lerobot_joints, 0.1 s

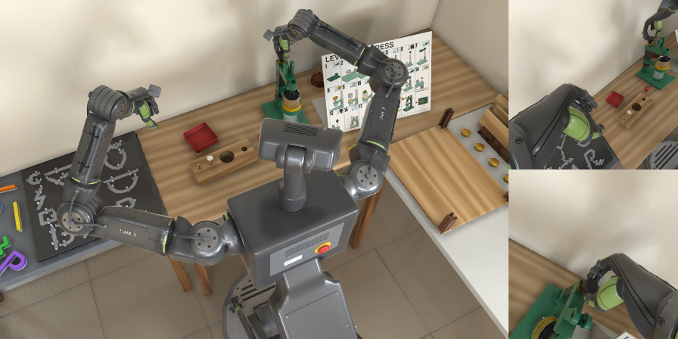R joints 113 45 -94 82 80 -75 42, 605 -265 284, 1 0 -100, 100 -7 1, 27, tips 14 25 124, 24 67 125, 6 67 125, -10 41 59, -21 40 53. L joints 103 56 -45 105 100 -103 44, 398 225 412, -6 -25 -97, -96 26 -1, 35, tips 16 -21 125, 21 -72 125, 5 -72 125, -13 -72 122, -27 -75 109. Torso joints 334. Base. Camera -429 274 1309, 52 -21 -83, -41 -91 -3
{"right_j1.pos": 113.0, "right_j2.pos": 45.2, "right_j3.pos": -94.4, "right_j4.pos": 81.6, "right_j5.pos": 79.8, "right_j6.pos": -75.4, "right_j7.pos": 41.9, "right_grip.pos": 28, "right_thumb_x.pos": 13.9, "right_thumb_y.pos": 25.3, "right_thumb_z.pos": 124.1, "right_index_x.pos": 24.3, "right_index_y.pos": 66.8, "right_index_z.pos": 125.5, "right_middle_x.pos": 5.7, "right_middle_y.pos": 67.1, "right_middle_z.pos": 125.0, "right_ring_x.pos": -9.5, "right_ring_y.pos": 40.5, "right_ring_z.pos": 59.2, "right_little_x.pos": -21.1, "right_little_y.pos": 40.0, "right_little_z.pos": 53.3, "left_j1.pos": 102.7, "left_j2.pos": 56.1, "left_j3.pos": -44.9, "left_j4.pos": 104.7, "left_j5.pos": 99.7, "left_j6.pos": -103.3, "left_j7.pos": 44.2, "left_grip.pos": 37, "left_thumb_x.pos": 15.6, "left_thumb_y.pos": -21.4, "left_thumb_z.pos": 124.6, "left_index_x.pos": 20.9, "left_index_y.pos": -71.9, "left_index_z.pos": 125.1, "left_middle_x.pos": 4.5, "left_middle_y.pos": -71.6, "left_middle_z.pos": 125.4, "left_ring_x.pos": -12.8, "left_ring_y.pos": -72.0, "left_ring_z.pos": 121.5, "left_little_x.pos": -27.4, "left_little_y.pos": -74.8, "left_little_z.pos": 108.7, "t1.pos": 333.8, "forward.pos": 0.0, "left.pos": 0.0, "turn_left.pos": 0.0}

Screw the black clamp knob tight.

{"right_j1.pos": 115.4, "right_j2.pos": 38.0, "right_j3.pos": -99.4, "right_j4.pos": 79.4, "right_j5.pos": 73.2, "right_j6.pos": -87.8, "right_j7.pos": 70.9, "right_grip.pos": 12, "right_thumb_x.pos": 18.8, "right_thumb_y.pos": 53.3, "right_thumb_z.pos": 114.1, "right_index_x.pos": 22.0, "right_index_y.pos": 52.2, "right_index_z.pos": 121.3, "right_middle_x.pos": 5.6, "right_middle_y.pos": 54.8, "right_middle_z.pos": 120.2, "right_ring_x.pos": -10.0, "right_ring_y.pos": 41.6, "right_ring_z.pos": 57.0, "right_little_x.pos": -21.1, "right_little_y.pos": 41.0, "right_little_z.pos": 51.9, "left_j1.pos": 102.5, "left_j2.pos": 56.3, "left_j3.pos": -44.9, "left_j4.pos": 104.9, "left_j5.pos": 99.7, "left_j6.pos": -103.2, "left_j7.pos": 44.1, "left_grip.pos": 37, "left_thumb_x.pos": 15.5, "left_thumb_y.pos": -21.5, "left_thumb_z.pos": 124.7, "left_index_x.pos": 21.0, "left_index_y.pos": -72.8, "left_index_z.pos": 125.3, "left_middle_x.pos": 4.5, "left_middle_y.pos": -71.8, "left_middle_z.pos": 125.5, "left_ring_x.pos": -12.7, "left_ring_y.pos": -71.8, "left_ring_z.pos": 121.9, "left_little_x.pos": -27.3, "left_little_y.pos": -74.8, "left_little_z.pos": 108.7, "t1.pos": 334.8, "forward.pos": 0.0, "left.pos": -0.1, "turn_left.pos": 0.0}
